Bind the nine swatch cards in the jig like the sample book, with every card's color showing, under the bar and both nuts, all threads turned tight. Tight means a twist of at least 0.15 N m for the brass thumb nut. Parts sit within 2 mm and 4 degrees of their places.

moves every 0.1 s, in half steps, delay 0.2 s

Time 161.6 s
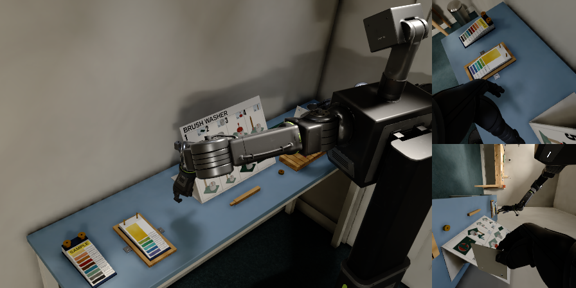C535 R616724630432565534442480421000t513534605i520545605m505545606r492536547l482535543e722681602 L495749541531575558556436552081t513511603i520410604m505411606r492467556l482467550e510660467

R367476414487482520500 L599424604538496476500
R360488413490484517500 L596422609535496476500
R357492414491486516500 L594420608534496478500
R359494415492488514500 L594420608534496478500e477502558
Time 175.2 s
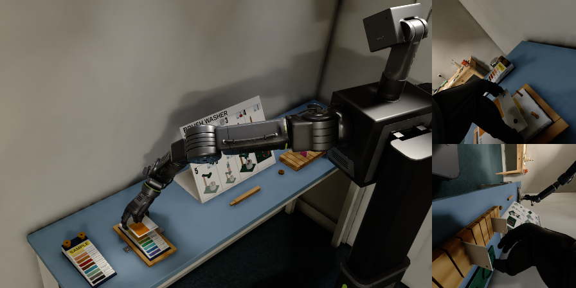C535 R642757657451571551428500431019t513523605i520555605m506556606r492534556l483533550e719690600 L453772520500600500574500568074t513505604i520417605m505419605r491464548l482465544e505672496

R501540498498502499500 L482504521503500500500
R500540497 L484504521
R501532496 L489504514
R502522497500500500500 L494502508
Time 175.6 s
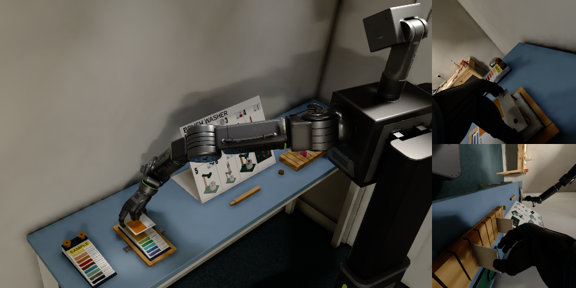C535 R642763657451571551428500431019t513523605i520555605m506556606r492534556l483533550e716693600 L451772523501600501574499568074t513505604i520417605m505419605r491464548l482465544e505674500

L497502500
R501504498 L500504500
L501506498
L501506498
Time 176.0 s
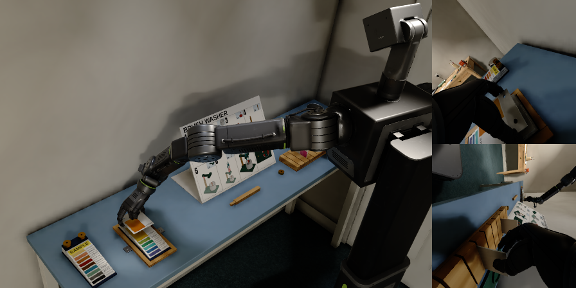C535 R642767657451571551428500431019t513523605i520555605m506556606r492534556l483533550e714696600 L449773525501600501574499568074t513505604i520417605m505419605r491464548l482465544e506676502

L501506498
L501506498
hold
L501502498
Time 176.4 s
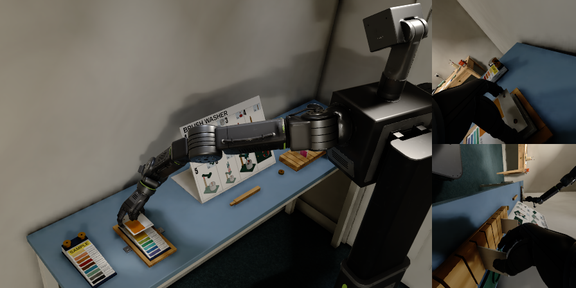C535 R642767657451571551428500431019t513523605i520555605m506556606r492534556l483533550e714696600 L449774525501600501574499568074t513505604i520417605m505420605r491464548l482465544e506677503

hold
hold
hold
Rt500506500i499495500m500494500 L503502500t502488502i500508502
L503504500r500500499
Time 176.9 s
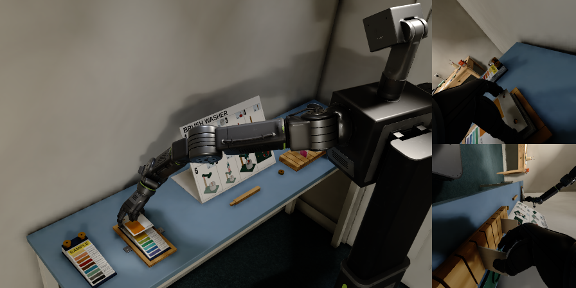C535 R642767657451571551428500431019t513523605i520555605m506556606r492534556l483533550e714696600 L449775525501600501574499568074t513505604i520417605m505420605r491464548l482465544e506677504

Ri500495500m500494500 L501508498
Rt500505500i500495500m499494500 L501510498t500488501i499509501l500500499
Rt499505500i500495500m500494500 L501510498
Rt499505500i500495500m500494499 L501510498
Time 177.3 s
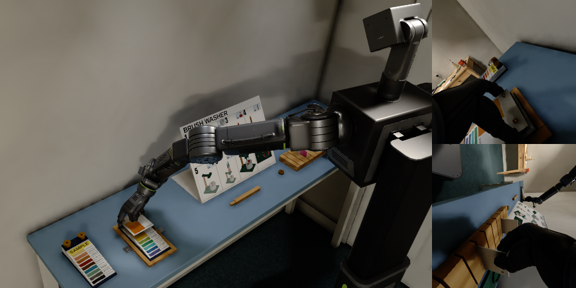C535 R642767657451571551428500431009t513529605i520550605m506550606r492534556l483533550e714696600 L449776525501600501574499568075t514505604i520417605m505419605r491464548l482465544e507678504

Rt500506500i500495500m500495499
Rt500503499i500499500m500498499
Rt501508497i499498499m499496498r500500498l500500499
Rt501510496i499497498m499495497l500500498
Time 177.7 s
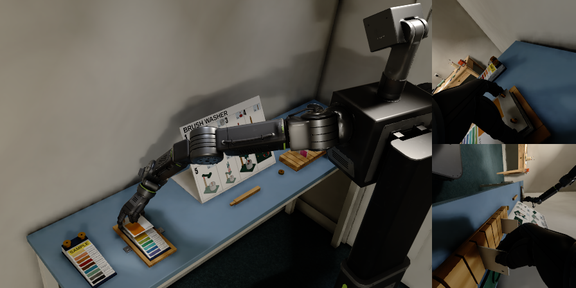C535 R642767657451571551428500431000t512532605i520545606m506545606r492534556l483533550e714696600 L449777525500600501574499568074t513505604i520417605m505419605r491465547l482465543e507680505

Rr500500497
Rt501510496i499496498m500493497l500500498
Rt501510497r500500498l500500498
Ri499496499r500500498
Rr500500498l500500498
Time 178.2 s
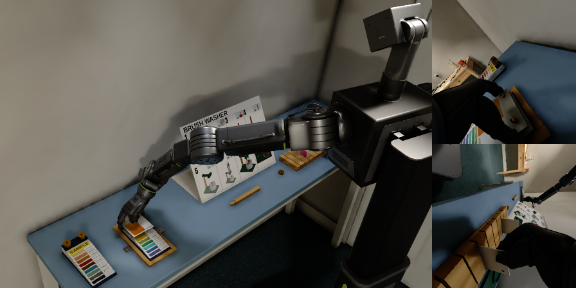C535 R642767657451571551428500431000t513534604i520544605m506544606r492534553l482533548e714696600 L449778525500600501574499568074t513505604i520417605m505419605r491465547l482465543e507680506

hold
Rr500500498l500501498
hold
Rr500500498l500501498 L501500498500500500500
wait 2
Rr499501499l500501499
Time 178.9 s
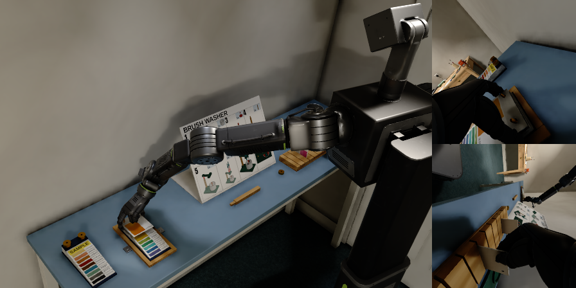C535 R642767657451571551428500431000t513533605i520544605m506544606r492534550l482534545e714696600 L449777525500600501574499568074t513505604i520417605m505420605r491465547l482465543e507680506

Lt500493501i500505501m500502500
Lt500499500i500501500m500501500
Lt500501500i500499500m500499500
Ri500497499r500501499 Lt500501500i500498500m500498500
Lt500502500i500498500m500497500
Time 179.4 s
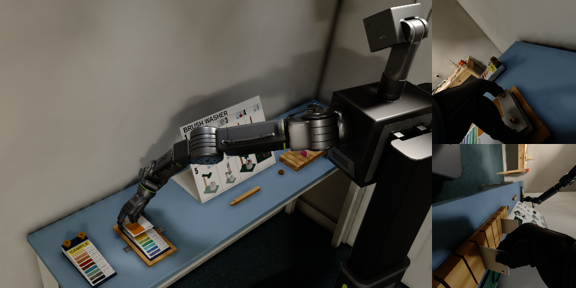C535 R642767657451571551428500431000t513533605i520544605m506544606r491535548l482535543e714696600 L449777525500600501574500568075t513506604i520417605m505420604r491465547l482465543e507680506

Lt500502500i500498500m500497500
L501498498t500505499i500495499m500491500r500500501l500501502
Lt500503499m500493500r500501503l500501503
Li500498500m500496501l501502504
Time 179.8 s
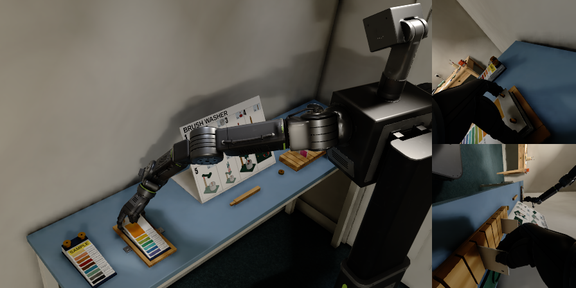C535 R642767657451571551428500431000t513533605i520544605m506544606r491535547l482536543e714696600 L449778525500600501574499568080t513508604i520414605m505417604r491465547l482465543e507680506

Lr500501505l501501504
hold
Lr500500504l500500503
Lt500499501r500500502
